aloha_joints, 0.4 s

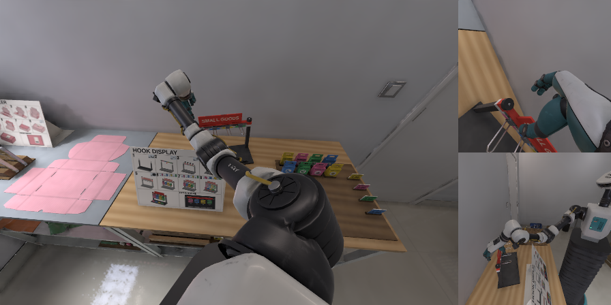R joints 53 25 65 -6 -86 9, 591 -528 312, -12 -22 -97, 85 -52 1, 68, tips 15 5 125, 23 87 125, 6 87 125, -10 41 66, -21 39 60. Torso joints 449. Base. Head -56 46. Camera 39 -72 733, 39 -57 -72, -82 -57 0
[0.920, 0.432, 1.130, -0.112, -1.493, 0.164, 0.71, 0.015, 0.005, 0.125, 0.023, 0.087, 0.125, 0.006, 0.087, 0.125, -0.010, 0.041, 0.066, -0.021, 0.039, 0.060, 0.449, 0.000, 0.000, 0.000, -0.970, 0.802]

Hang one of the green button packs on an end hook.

[0.716, 0.661, 1.472, 0.417, -1.463, -0.172, 0.60, 0.015, 0.009, 0.125, 0.024, 0.085, 0.125, 0.006, 0.085, 0.124, -0.010, 0.040, 0.066, -0.021, 0.040, 0.060, 0.449, 0.000, 0.000, 0.000, -0.968, 0.801]
